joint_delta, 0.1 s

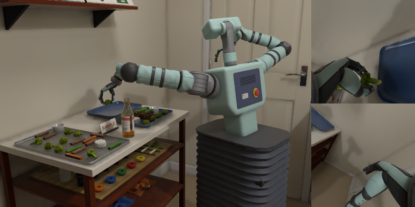R joints 97 124 -49 132 -99 94 -168, 355 -340 277, 0 0 -100, 100 0 0, 81, tips 13 -10 103, 18 89 104, 3 90 105. L joints 96 77 -83 94 100 -108 134, 581 397 101, 0 0 -100, -48 -88 0, 31, tips 13 -16 104, 20 -60 106, 5 -59 105. Torso joints 198. Base. Camera -819 1306 508, 72 -65 -25, -67 -74 -2

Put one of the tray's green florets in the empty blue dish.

R500500500500501500500500 L524418489476528459567485t501496499i500503499m500502499 B500500500
